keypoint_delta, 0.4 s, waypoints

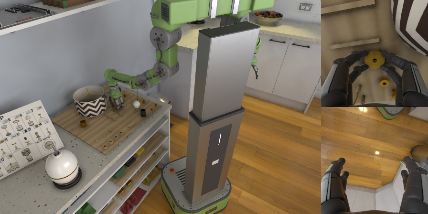R 622 834 1455, 0 100 0, -94 0 34, 126, tips 18 -74 147, 18 74 147, -18 74 147, -18 -74 147. L -335 950 1257, 0 100 0, -71 0 71, 27, tips 19 22 146, 18 -21 146, -18 -22 146, -18 23 146. Base. Camera 1734, -2 61 79, 100 3 0

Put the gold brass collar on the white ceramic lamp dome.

R500500500r500500500 L499456466511500489490500511t500496499i500507498m500506498r500493498 B500500500
